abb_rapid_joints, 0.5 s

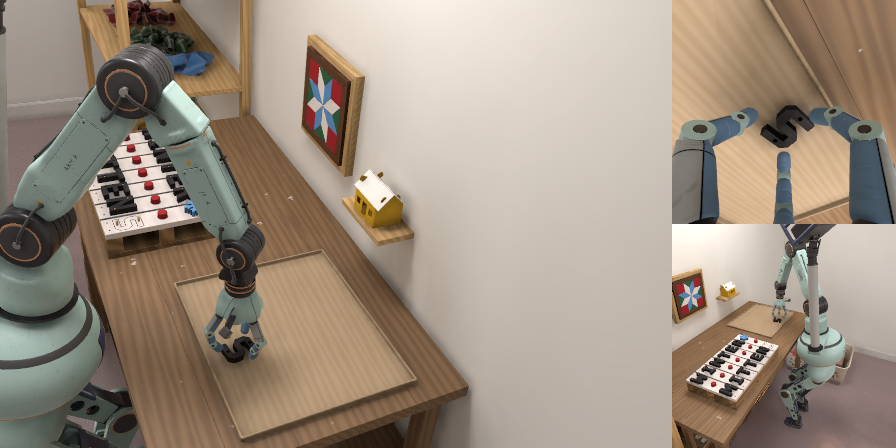R joints 33 20 127 12 26 -156, 298 -209 54, 0 1 -100, -38 92 1, 66, tips 0 -41 147, 36 20 146, -36 20 147. Torso joints 246. Base. Camera -56 -1130 1077, 42 70 -58, 89 -45 9
MoveAbsJ [33.2,20.4,126.5,12.2,26.3,-156.2], vmax, fine, tool0;
g_MoveTo 66.4;
Set_thumb [0.0,-41.3,146.6];
Set_index [35.6,20.5,146.3];
Set_middle [-35.8,20.4,146.8];
Set_torso [246.2];
Set_base [0.0,0.0,0.0];

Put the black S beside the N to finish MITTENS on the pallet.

MoveAbsJ [33.1,20.8,126.5,11.9,25.6,-155.9], vmax, fine, tool0;
g_MoveTo 66.1;
Set_thumb [0.0,-38.3,148.6];
Set_index [32.6,18.5,146.3];
Set_middle [-41.8,24.4,146.8];
Set_base [0.0,0.2,0.0];
